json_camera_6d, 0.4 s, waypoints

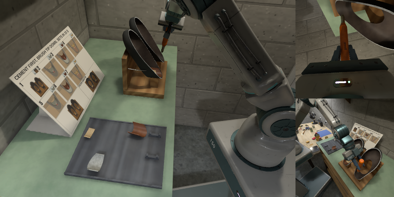R 101 -340 1006, -4 4 100, -97 -24 -3, 25. Camera 665, 4 -75 -66
{"arm": {"position": [0.101, -0.340, 1.006], "rotation": [-0.235, 0.970, -0.052, -0.971, -0.237, -0.030], "gripper": 0.025}}

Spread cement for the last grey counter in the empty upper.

{"arm": {"position": [0.090, -0.337, 1.024], "rotation": [-0.236, 0.970, -0.053, -0.971, -0.237, -0.030], "gripper": 0.000}}
